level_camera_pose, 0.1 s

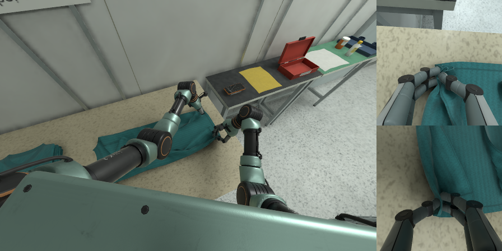R 157 654 345, -45 89 1, -35 -19 92, 0, tips 0 -6 141, 12 10 144, -12 9 144. L 81 654 529, 38 91 16, 40 0 -92, 0, tips 0 7 142, 12 -6 144, -12 -8 144. Base. Head 9 57. Camera 674, 0 84 54, 100 0 0
R539663336455589501465481592000t500500500i500500500m500500500 L520664382538591516540500408000t500500500i500500500m500500500 B500500500 E500500

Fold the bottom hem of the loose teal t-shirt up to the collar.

R539664336455589501465481592000t500520488i500481491m500482492 L520664382538591516540500408001t500478487i500518491m500520490
